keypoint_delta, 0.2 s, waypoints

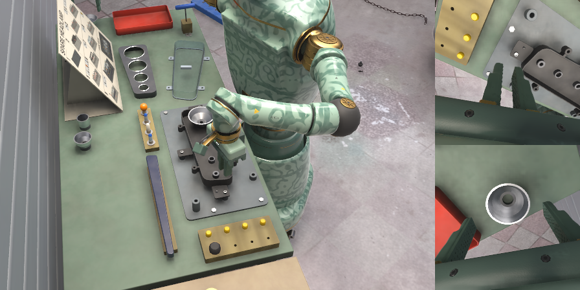R -529 990 1727, 0 100 -1, -100 0 8, 94. L 24 910 796, 0 100 0, -51 0 86, 15. Base. Camera 1083, 0 72 69, 100 0 0

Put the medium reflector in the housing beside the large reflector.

R500511501499499500499499499 L500500500 B500500500
